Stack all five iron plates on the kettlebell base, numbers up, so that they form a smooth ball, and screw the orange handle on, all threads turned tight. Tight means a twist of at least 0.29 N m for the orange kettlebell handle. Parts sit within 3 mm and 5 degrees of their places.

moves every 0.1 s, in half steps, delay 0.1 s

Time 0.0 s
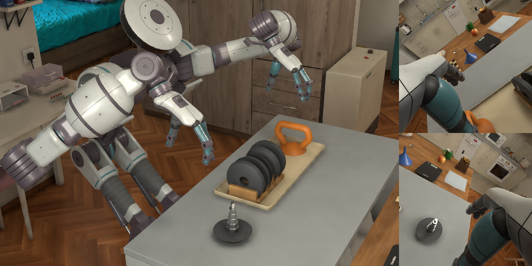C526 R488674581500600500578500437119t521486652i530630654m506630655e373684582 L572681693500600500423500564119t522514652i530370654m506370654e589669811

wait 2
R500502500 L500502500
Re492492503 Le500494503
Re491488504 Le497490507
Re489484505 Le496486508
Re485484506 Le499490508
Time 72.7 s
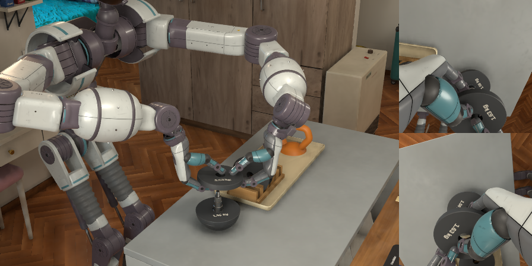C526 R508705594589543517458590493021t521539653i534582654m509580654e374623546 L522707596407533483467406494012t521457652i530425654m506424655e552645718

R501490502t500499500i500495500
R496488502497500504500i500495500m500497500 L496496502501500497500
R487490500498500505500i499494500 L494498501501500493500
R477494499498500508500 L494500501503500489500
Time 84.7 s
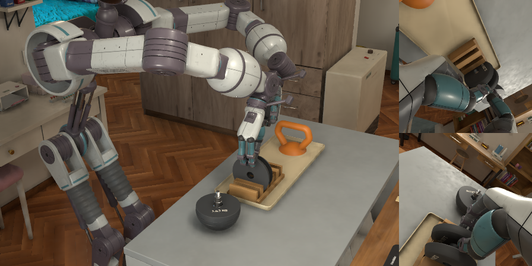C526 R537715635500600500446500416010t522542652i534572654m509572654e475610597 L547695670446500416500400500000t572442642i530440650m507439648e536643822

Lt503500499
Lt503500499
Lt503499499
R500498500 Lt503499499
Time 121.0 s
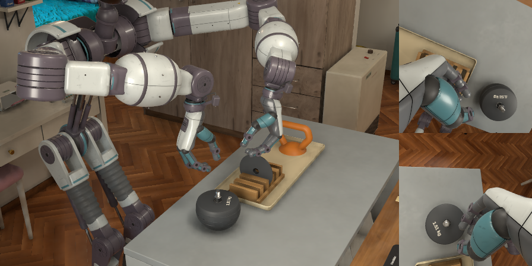C526 R506697607548586516423550460021t521537653i533579654m509578654e412606554 L535697626425550457452414484022t522463653i530421654m506420654e557626759

R570504566483472523500e646472564 L530520605484474525500
R569506567485472522500 L530522605484474525500i500499500e478546644
R571500568485474522500 L531518602484474525500e469540635
R571500568485474522500 L531518602484474525500e460538631
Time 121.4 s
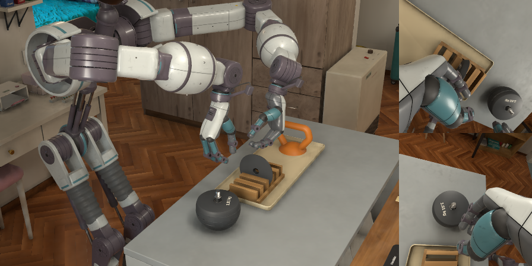C526 R519698621530594514426532440021t521537653i533579654m509578654e440601568 L542700645428532438470405486023t522463653i530421654m506420654e553634787

R569506567483472523500e623486597 L528522601484474525500e454540625
R569506567483472523500e617486605 L528520601486474524500
R570506566483472523500e607498604 L527520599486474524500
R566502562485476519500e592504598 L525516591485476522500
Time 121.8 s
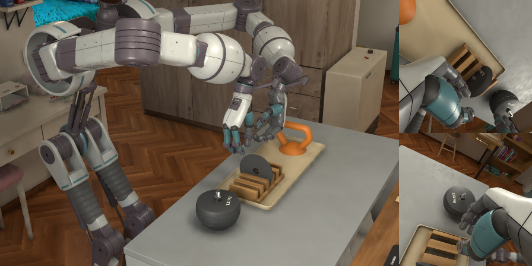C526 R533699634511599507436513424021t521537653i533579654m509578654e464599588 L548703665437513423488401493023t522463653i530420654m506420654e543641812

R555506554487478518500 L520516578487480518500
R543502541491484512500 L515510558491486512500
R528502526493488508500 L510508535495490507500
R515502510 L505504518496494505500
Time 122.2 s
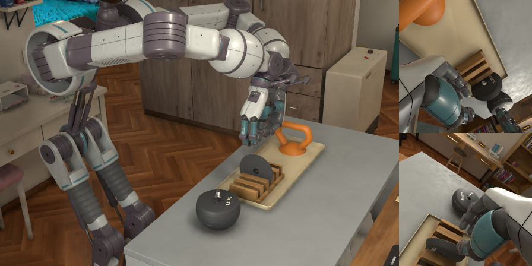C526 R541700643501600501444502417021t521537653i533579654m509578654e475601601 L551705677445502417498400499023t522463653i530420654m506420654e536644823

R504502503
hold
L500500500
hold
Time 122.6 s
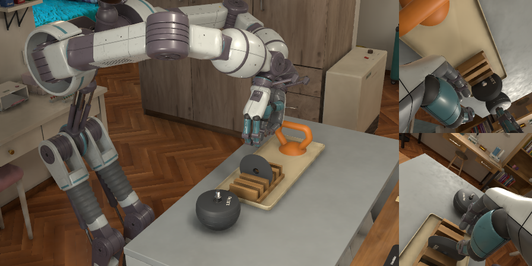C526 R542700643500600500446500416021t521537653i533579654m509578654e477601603 L552705678446500416500400500023t522463653i530420654m506420654e534644825

hold
hold
L501502497
R501502497
hold
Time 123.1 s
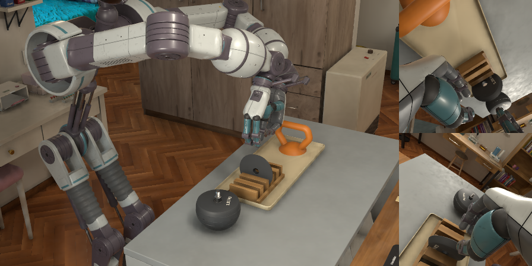C526 R542700643500600500446500416021t521537653i533579654m509578654e477601603 L552706678446500416500400500023t522463653i530420654m506420654e534645825

hold
hold
Lt509494501i500508500m500509500
Lt513483498i501512498m500513496
Lt513482497i500512497m501513495
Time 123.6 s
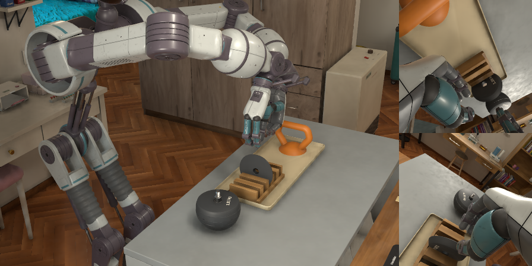C526 R542700643500600500446500416021t521537653i533579654m509578654e477602603 L552706678446500416500400500017t526461654i530424655m506424654e534645825

Lt511485496i500514495m501512494
Lt509492497
Lt508495498
Lt507495498
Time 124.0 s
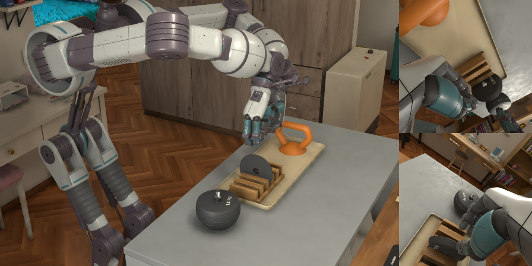C526 R542700643500600500446500416021t521537653i533579654m509578654e477602603 L552706678446500416500400500000t539448651i530434652m507438648e534645825

Lt505495498
Lt505495497
Lt504496498
Lt504497498
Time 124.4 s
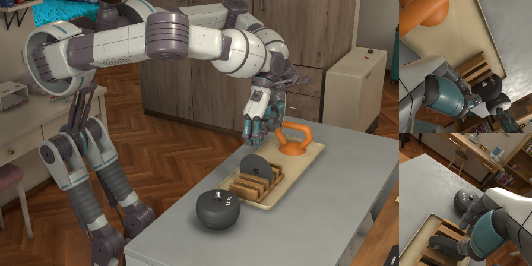C526 R542700643500600500446500416021t521537653i533579654m509578654e477602603 L552706678446500416500400500000t547445650i530438650m507439648e534645825

Lt503499499
Lt503499499i500501500
R498506501 Lt503500499
R498518501 Lt503500499
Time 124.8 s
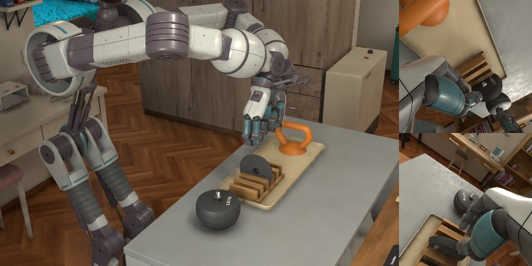C526 R542700643500600500446500416021t521537653i533579654m509578654e477602603 L552706678446500416500400500000t551443648i530440649m507439648e534645825

R499538503 Lt503500500
R501556502500498500500 Lt503500500
R501560502 Lt503500500
R501554502 Lt503500499
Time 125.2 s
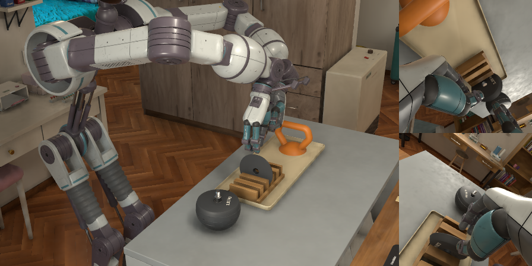C526 R542709643500600500446500416021t521537653i533579654m509578654e479608604 L552706678446500416500400500000t555443648i530440650m507439648e534645825

R498542501 Lt503500499
R498534501 Lt503500499
R500522500 Lt503500499
R500510500 Lt503500499
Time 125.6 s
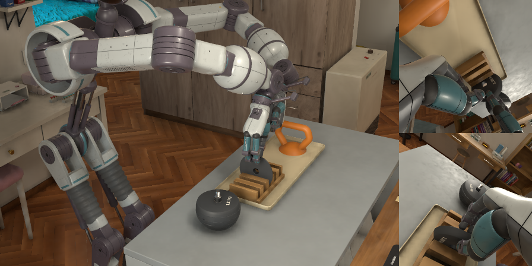C526 R542717644500600500446500416021t521537653i533579654m509578654e480612604 L552706678446500416500400500000t558443647i530440650m507439648e534645825

Lt503500499
Lt503500499
R500500500 Lt503500499
Rt500502500i500499500m500498500e503496505 Lt503500499
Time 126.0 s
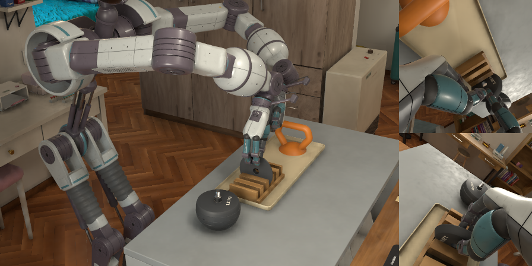C526 R542718644500600500446500416021t521537653i533579654m509578654e480612604 L552706678446500416500400500000t563443645i530440650m507439648e534645825

Rt500505500i500496500m500495500 Lt503500499
Lt503500499
Rt500499500i500495500m500495500 Lt503500499
Rt500498500i500495500m500495500 Lt503500499
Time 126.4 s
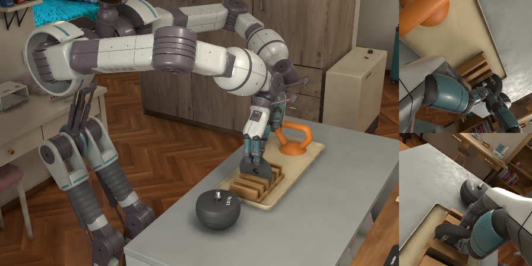C526 R542718644500600500446500416015t521540653i533575655m509574655e481612605 L552706678446500416500400500000t566443644i530440650m507439648e534645825

Ri500495500m500500499 Lt503500499
Ri500495500m500501500 Lt503500499
Rt501507498i500498499m500497498 Lt503499499
Rt502520495i499493497m499490497 Lt503499499
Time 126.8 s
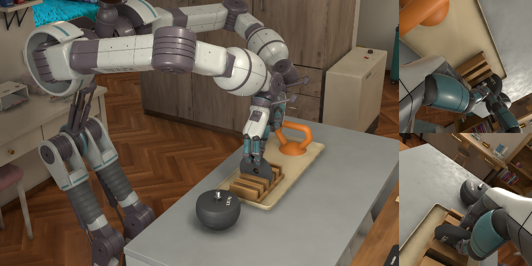C526 R542718643500600500446500416014t521537653i534571655m509573654e480612604 L552706678446500416500400500000t570443643i530440650m507439648e534645825

Rt503531489i497487494m499485493 Lt503499499
Rt503532488i497485494m499485493 Lt503500499
Rt503532488i497484494m499484493 Lt503500499
Lt503500499
Lt503500499
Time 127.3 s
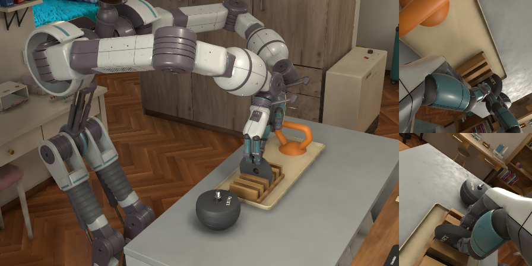C526 R542718644500600500446500416010t521540653i534571654m510571654e481612605 L552706678446500416500400500000t574442641i530440650m507439648e534645825

Lt503500499
Lt503500499
R500498500 Lt503499498
R500492500 Lt503499498
R500486500 Lt503499498
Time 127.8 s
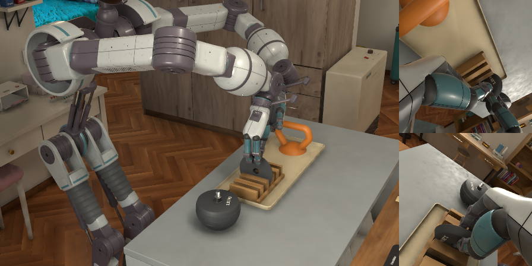C526 R542718644500600500446500416010t522540653i534571655m510571654e480612604 L552706678446500416500400500000t579442639i530440650m507439648e534645825

R500478500 Lt503500499
R500466500 Lt503500499
R500454500 Lt503500499
R498434501 Lt503499498
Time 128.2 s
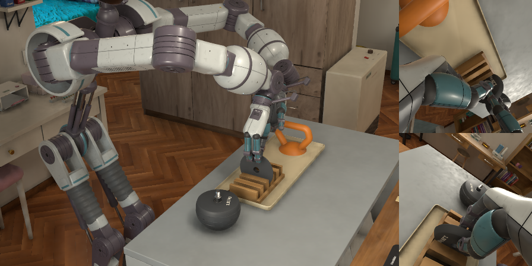C526 R542715643500600500446500416010t522541653i534571655m510571655e480610604 L552706678446500416500400500000t582441638i530440650m507439648e534645825

R498420501 Lt503499498
R500406500 L498500501t503499498
R500396500e480440504 Lt503499498
R496390500 L494500494t503499498
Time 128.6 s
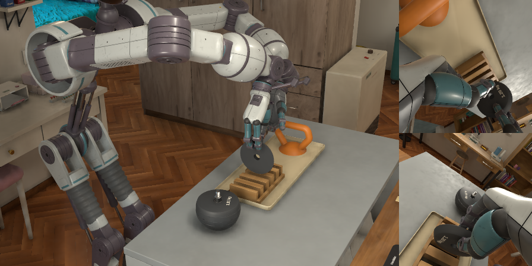C526 R542699643500600500446500416010t522541653i534571655m510571655e476599603 L552706678446500416500400500000t586440635i530440650m507439648e534645825

R489394497 L487500484t503499498
R476410490 L475500466t503499498
R465420482t504531488m498483491 L462500443t503499498
R454432477 L453498426t503500498e531498453
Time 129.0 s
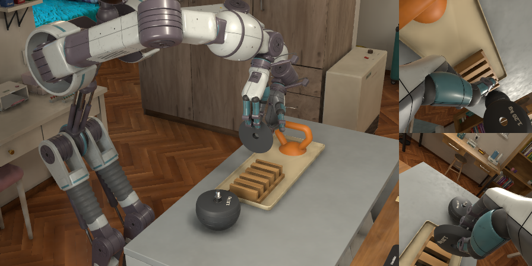C526 R539680642501600500446500416010t522541653i534571655m510571655e469589600 L549706674446500416500400500000t590439633i530441650m507439648e536646821

R441444471e450460466 L447500420t503500498
R436456471e449466464 L446498418t503500498
R441464475e452462474 L444498419t503499498
R454476482e460458490 L446500422t503499498
